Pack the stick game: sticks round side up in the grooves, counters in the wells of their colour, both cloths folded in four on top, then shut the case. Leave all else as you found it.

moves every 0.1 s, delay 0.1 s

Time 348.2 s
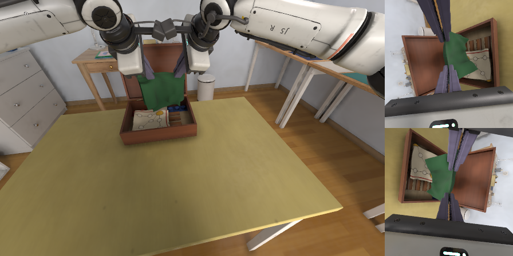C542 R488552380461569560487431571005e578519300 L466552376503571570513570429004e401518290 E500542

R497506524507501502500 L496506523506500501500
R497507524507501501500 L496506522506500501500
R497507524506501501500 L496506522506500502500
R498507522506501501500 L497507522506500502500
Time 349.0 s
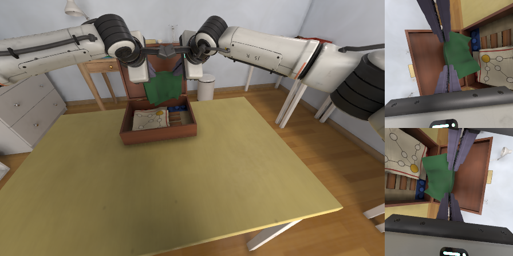C542 R485558398458557571489419558005e571527303 L463558394501559581510581442004e404525293 E500542

R500511512504501501500 L499511511504500500500e501506502
R499510510503500500500 L498510509504500501500e501507502
R499509508503500500500 L498510508503500501500e500507501
R500507506 L499507506502500501500e501504501
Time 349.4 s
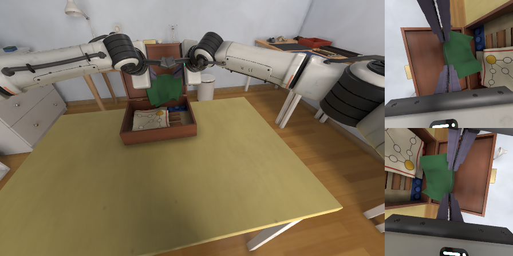C542 R484563403458552575490416553005e569531304 L462563399500554584510584447004e404529294 E500542

R500504504 L500504503
R501501502501500500500 L500502501501500500500
hold
R501500500 L500500500
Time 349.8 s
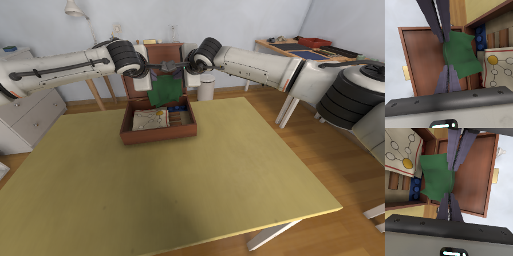C542 R484564404458551575490415552005e568532304 L462564400500552585510585448004e405529294 E500542

hold
hold
hold
hold
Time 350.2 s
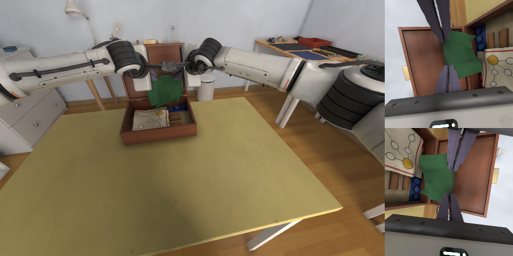C542 R484564404458551575490415552005e569532304 L462564400500552585510585448004e404530294 E500542

hold
hold
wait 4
R500501500 L500501499
R501503499 L500503499
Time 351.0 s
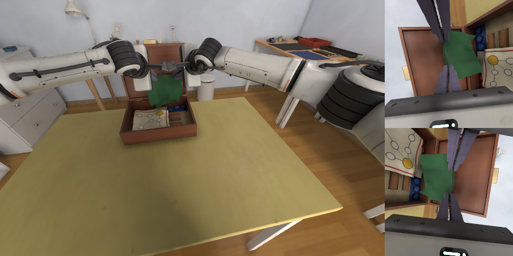C542 R484564404458551575490415552005e569532304 L462564400500552585510585448004e404530294 E500542

R501506498499500500500 L500506498499500500500
R501509497498501500500 L500508497498500500500
R501511496498501499500 L500510496498500500500
R501512496498500499500 L500511495498500499500
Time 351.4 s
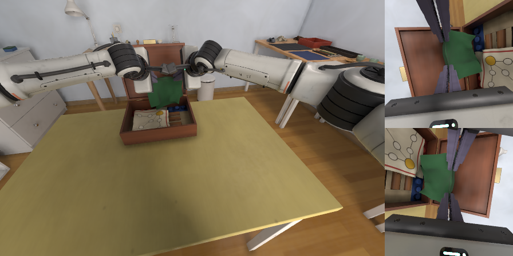C542 R484566403458552575491416553005e569533304 L462566399500554584510584446004e404530294 E500542

R501512495497500500500 L501512495498500499500
R501512494497500500500 L501512494497500500500
R502511492496500499500 L501512492496500500500
R502511490495500499500 L502511490495500499500
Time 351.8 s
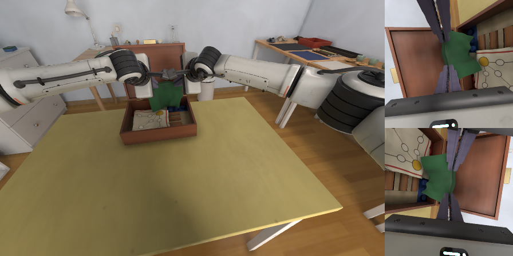C542 R484572401458555573490418556005e570535304 L463571397501557582510582443004e404532294 E500542

R502510490495500499500 L502510489495500499500
R502511489495500499500 L502510489495500499500
R502511488494500499500 L502511488494500499500
R503511488494500498500 L502511488494500499500
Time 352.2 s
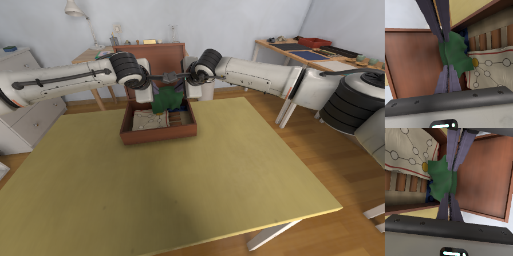C542 R485576397459561568489422562005e572535304 L464576392502563578511577438004e403533294 E500542

R502511488494500498500 L502511488494500499500
R502511489494500499500 L502511488494500499500
R502511489494500499500 L502510488494500499500
R503511488494500499500 L502510488494500499500
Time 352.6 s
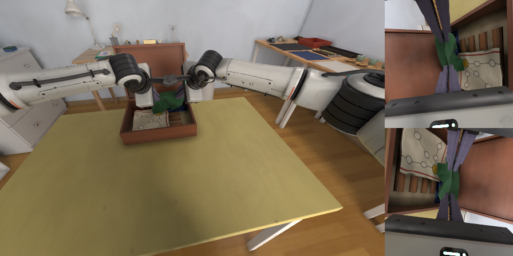C542 R486581391460567563488429569005e573535304 L465581387503569572512571431004e403533294 E500542

R502511488494500499500 L502511488494500499500e500499500
R502511488494500499500 L502511488493500499500e499498499
R502510488494500498500e500497500 L502510488493500499500e501498500
R503510488493500498500 L503510489494500499500
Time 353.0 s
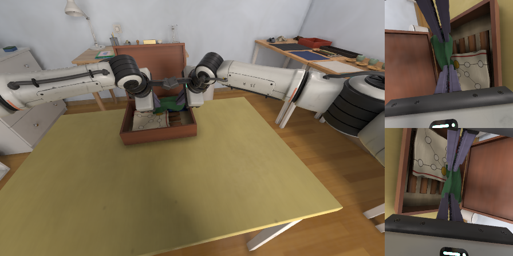C542 R487586386461573556487435575005e574536303 L466586382504576565514564425004e402533294 E500542

R502510489493500499500 L503510489494500499500
R502511489494500499500 L502510488493500499500
R502510489494500499500 L502510488494500498500
R502509489494500499500 L502509489494500498500
